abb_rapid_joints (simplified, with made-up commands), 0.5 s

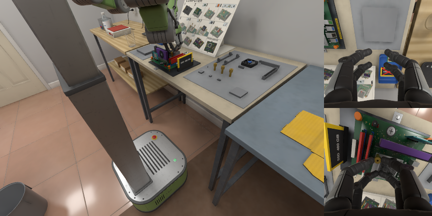R joints -45 6 25 77 128 137 67, 390 108 874, 0 0 -100, -26 96 0, 12, tips 18 -14 145, 18 14 146, -18 8 145, -18 -6 145. L joints 28 -11 67 54 124 142 5, 460 399 952, 0 0 -100, 4 100 0, 28, tips 18 22 146, 18 -22 147, -18 -23 147, -18 22 146. Torso joints 777. Base. Camera -132 -549 1193, 37 65 -66, 80 -59 -13
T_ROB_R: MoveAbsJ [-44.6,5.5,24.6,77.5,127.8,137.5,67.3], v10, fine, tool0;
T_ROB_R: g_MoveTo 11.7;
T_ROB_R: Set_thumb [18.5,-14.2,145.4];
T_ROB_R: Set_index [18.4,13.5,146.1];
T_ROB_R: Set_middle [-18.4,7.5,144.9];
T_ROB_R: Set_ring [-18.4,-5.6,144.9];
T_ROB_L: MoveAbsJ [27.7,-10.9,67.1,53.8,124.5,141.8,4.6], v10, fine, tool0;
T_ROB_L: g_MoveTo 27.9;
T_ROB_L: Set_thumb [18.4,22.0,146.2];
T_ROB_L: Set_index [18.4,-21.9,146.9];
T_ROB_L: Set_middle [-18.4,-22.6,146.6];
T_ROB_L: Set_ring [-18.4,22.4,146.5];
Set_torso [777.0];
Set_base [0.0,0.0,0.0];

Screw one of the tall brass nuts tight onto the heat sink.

T_ROB_R: MoveAbsJ [-43.4,5.5,19.7,84.1,125.6,140.5,112.4], v60, fine, tool0;
T_ROB_R: g_MoveTo 0.3;
T_ROB_R: Set_thumb [18.3,-7.5,143.2];
T_ROB_R: Set_index [18.4,3.6,141.9];
T_ROB_R: Set_middle [-18.4,-1.1,140.7];
T_ROB_R: Set_ring [-18.4,3.0,140.7];
T_ROB_L: MoveAbsJ [27.7,-11.0,67.0,54.0,124.5,141.8,4.6], v10, fine, tool0;
T_ROB_L: g_MoveTo 27.8;
T_ROB_L: Set_index [18.4,-21.3,146.8];
T_ROB_L: Set_middle [-18.4,-22.7,146.6];
T_ROB_L: Set_ring [-18.4,22.5,146.4];
Set_base [-0.1,0.0,0.0];
